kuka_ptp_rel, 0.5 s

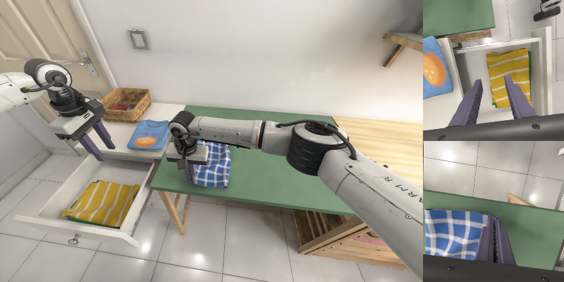R joints 77 -5 -94 63 -99 82 -104, 471 77 819, -1 0 -100, 13 99 0, 2. L joints 85 59 -82 89 -93 94 -68, 496 361 942, 0 0 -100, -99 14 0, 43. Torso joints 369. Base. Head 0 45. Camera 151 0 1341, 71 0 -71, 0 -100 0

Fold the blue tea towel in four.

R: PTP_REL {A1 1.10, A2 1.54, A3 0.74, A4 2.35, A5 0.53, A6 1.07, A7 3.58}
R: GRIP(0.5)
L: PTP_REL {A1 0.02, A2 -0.99, A3 0.05, A4 0.19, A5 -0.08, A6 0.13, A7 1.17}
